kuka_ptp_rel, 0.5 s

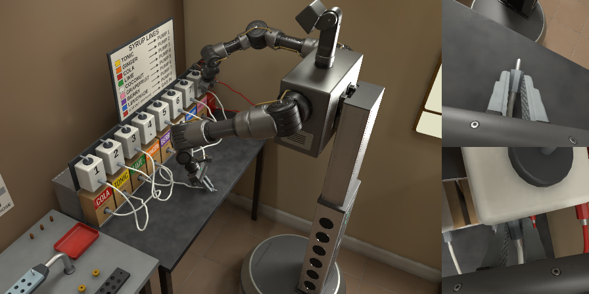R joints 94 6 -123 61 -68 -13 -41, 713 -223 231, 40 -35 -85, 7 -91 41, 20. L joints 68 19 -116 66 -65 25 157, 405 195 18, -53 -18 -83, -33 95 1, 16. Torso joints 859. Camera -324 1288 1295, 41 -67 -62, -85 -53 1

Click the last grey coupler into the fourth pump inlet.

R: PTP_REL {A1 0.34, A2 0.05, A3 0.28, A4 0.72, A5 -0.50, A6 -0.14, A7 0.51}
R: GRIP(28.7)
L: PTP_REL {A1 2.38, A2 2.57, A3 2.01, A4 6.94, A5 -2.06, A6 -1.77, A7 2.24}
L: GRIP(0.0)
